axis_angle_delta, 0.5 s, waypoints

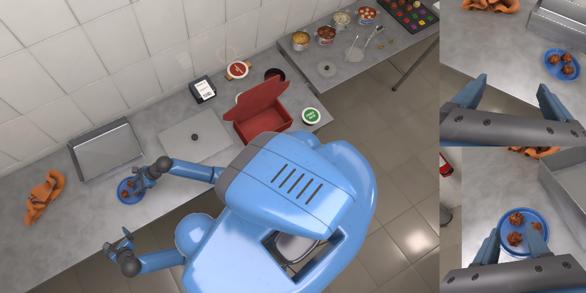R 514 305 98, 26 72 -65, 94 -34 0, 48. L 365 502 109, 76 8 -64, 11 -99 0, 94. Base. Camera -59 216 1496, 31 -23 -92, -63 -77 -2

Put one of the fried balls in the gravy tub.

right position: 0.2 1.5 -7.7; rotation: -0.01 0.01 -1.00 4.4; gripper: 4.5
left position: 0.0 0.0 -0.1
base: 0.0 0.0 0.0
